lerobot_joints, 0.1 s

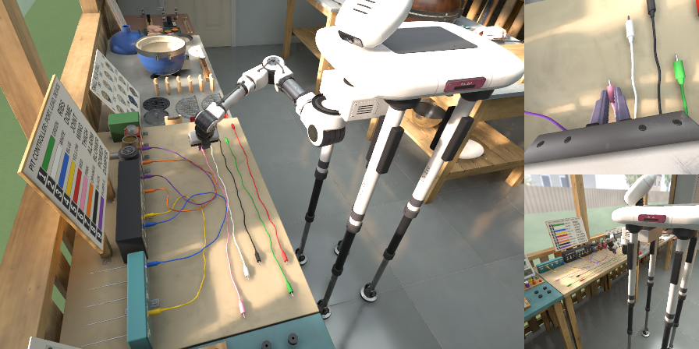R joints 82 102 -101 119 70 -91 123, 640 -281 17, 5 -49 -87, -100 -10 0, 11. Torso joints 602. Base. Camera 766 849 882, -25 -70 -67, -96 29 5
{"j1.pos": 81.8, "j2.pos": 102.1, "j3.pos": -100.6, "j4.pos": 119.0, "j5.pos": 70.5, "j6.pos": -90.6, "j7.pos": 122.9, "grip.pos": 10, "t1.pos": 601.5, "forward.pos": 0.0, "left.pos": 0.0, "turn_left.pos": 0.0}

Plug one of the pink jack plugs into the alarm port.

{"j1.pos": 82.1, "j2.pos": 102.8, "j3.pos": -99.2, "j4.pos": 119.0, "j5.pos": 71.4, "j6.pos": -90.8, "j7.pos": 121.4, "grip.pos": 0, "t1.pos": 601.6, "forward.pos": 0.1, "left.pos": 0.0, "turn_left.pos": 0.0}
